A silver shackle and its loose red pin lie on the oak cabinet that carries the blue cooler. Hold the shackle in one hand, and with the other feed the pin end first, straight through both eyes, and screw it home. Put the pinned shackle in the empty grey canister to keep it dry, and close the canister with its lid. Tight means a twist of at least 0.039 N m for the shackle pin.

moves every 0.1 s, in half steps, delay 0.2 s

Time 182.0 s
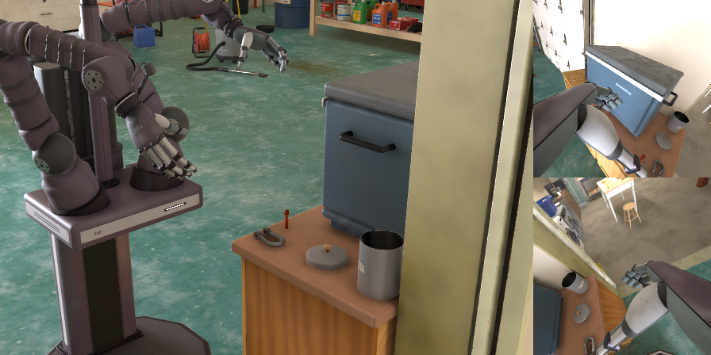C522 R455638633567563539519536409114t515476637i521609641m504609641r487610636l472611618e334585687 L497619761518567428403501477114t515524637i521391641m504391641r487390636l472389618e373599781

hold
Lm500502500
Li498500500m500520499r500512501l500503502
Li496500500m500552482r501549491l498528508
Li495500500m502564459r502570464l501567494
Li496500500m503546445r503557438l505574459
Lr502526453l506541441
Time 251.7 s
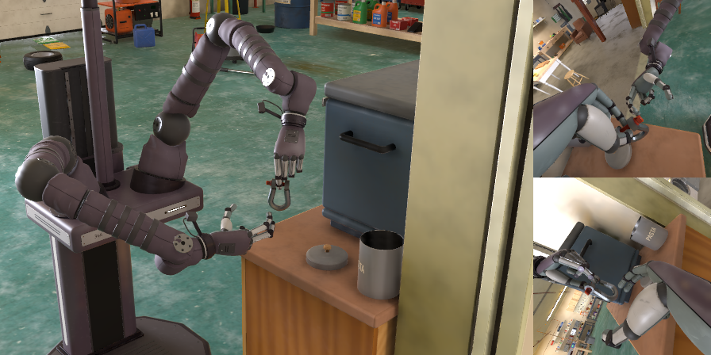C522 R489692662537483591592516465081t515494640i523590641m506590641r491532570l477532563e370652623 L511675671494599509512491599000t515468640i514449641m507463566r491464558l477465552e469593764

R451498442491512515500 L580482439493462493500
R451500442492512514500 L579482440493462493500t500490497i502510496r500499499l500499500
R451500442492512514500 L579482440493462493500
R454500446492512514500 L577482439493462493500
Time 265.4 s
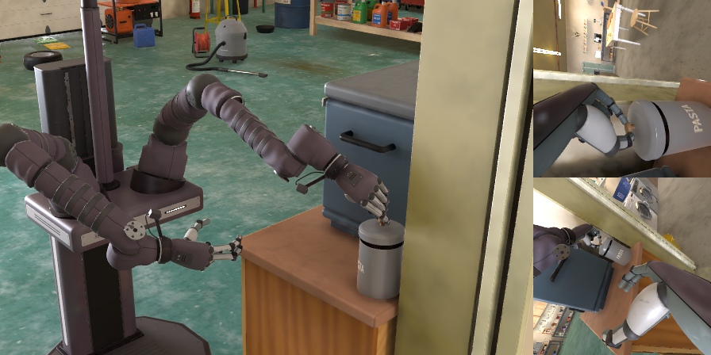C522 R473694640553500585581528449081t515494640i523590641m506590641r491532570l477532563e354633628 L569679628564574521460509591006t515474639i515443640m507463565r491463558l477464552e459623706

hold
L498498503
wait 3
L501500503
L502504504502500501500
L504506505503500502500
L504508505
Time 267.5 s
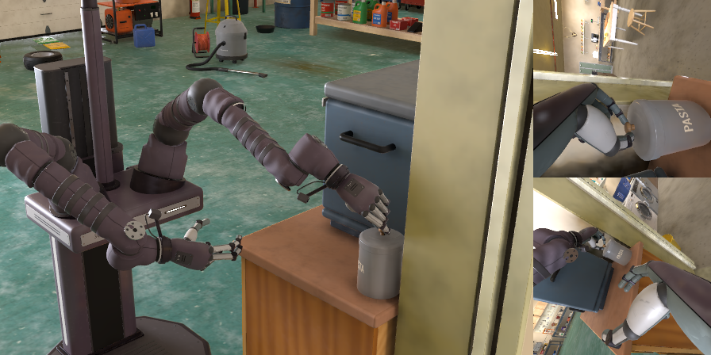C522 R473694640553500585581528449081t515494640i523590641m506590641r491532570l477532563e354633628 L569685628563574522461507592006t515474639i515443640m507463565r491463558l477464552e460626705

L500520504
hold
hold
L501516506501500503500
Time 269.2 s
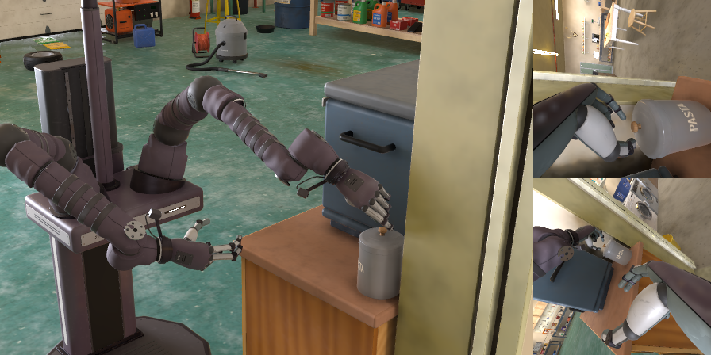C522 R473694640553500585581528449081t515494640i523590641m506590641r491532570l477532563e354633628 L569680628564574521461507592022t514485639i515431641m507465573r491465563l477466557e460624706

L443426521m500500502
L448432520
L460448515m500500501l500500501
L478470510
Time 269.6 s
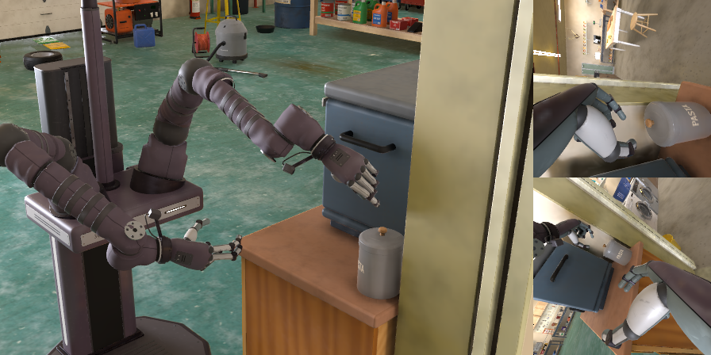C522 R473694640553500585581528449081t515494640i523590641m506590641r491532570l477532563e354633628 L560665631564574521461507592023t514486639i515431641m506465579r491468570l477468562e453613712

hold
hold
hold
hold
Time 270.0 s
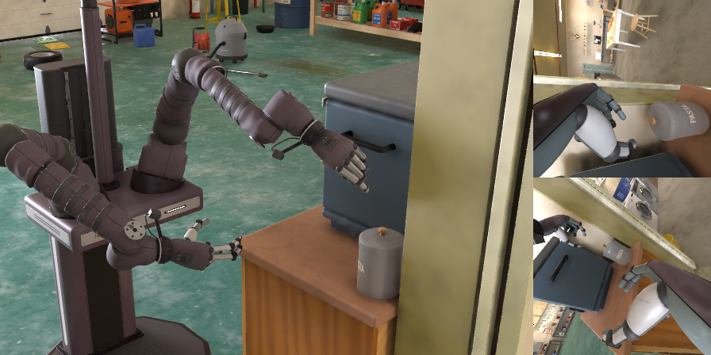C522 R473694640553500585581528449081t515494640i523590641m506590641r491532570l477532563e354633628 L554659632564574521461507592023t514486639i515431641m506465580r491468570l477468563e450608715

hold
hold
hold
hold
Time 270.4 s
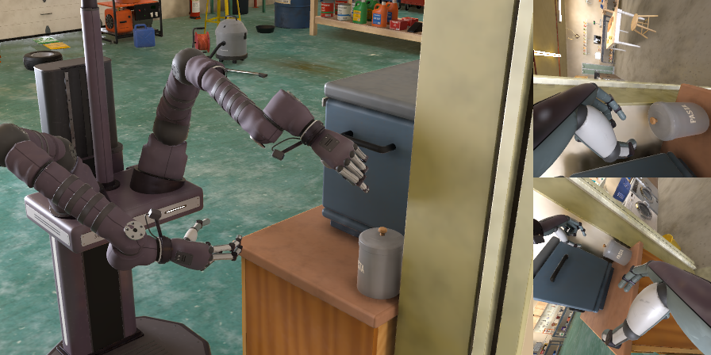C522 R473694640553500585581528449081t515494640i523590641m506590641r491532570l477532563e354633628 L555659632564574521461507592023t514486639i515431641m506465580r491468570l477468563e450608715

hold
hold
hold
hold
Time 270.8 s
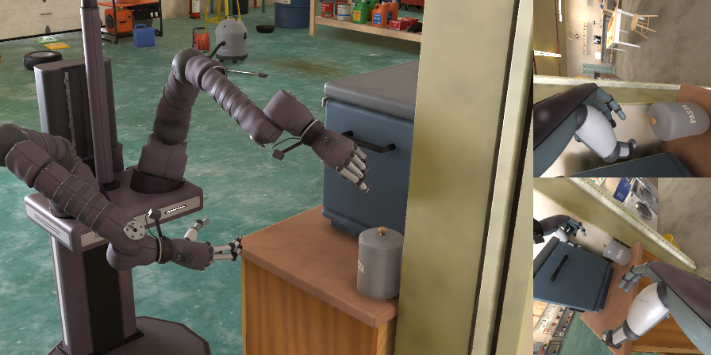C522 R473694640553500585581528449081t515494640i523590641m506590641r491532570l477532563e354633628 L555659632564574521461507592023t514486639i515431641m506465580r491468570l477468563e450608715

done
